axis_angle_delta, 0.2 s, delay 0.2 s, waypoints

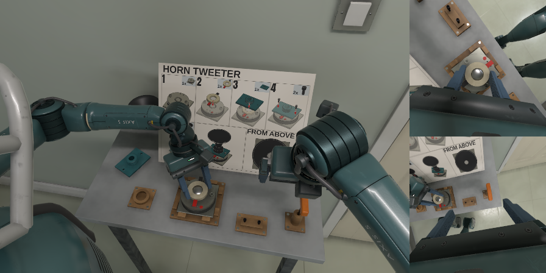R 397 -292 258, 36 8 -93, 25 -97 1, 110. L 413 -69 67, -22 -29 -93, -79 61 -1, 52. Base. Camera 72 -273 709, 60 30 -74, 40 -91 -5

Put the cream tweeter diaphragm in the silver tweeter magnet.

right position: 0.0 0.0 0.0; rotation: 0.27 -0.06 0.96 0.7
left position: 0.0 0.1 -0.8; gripper: 4.2
base: 0.0 0.0 0.0
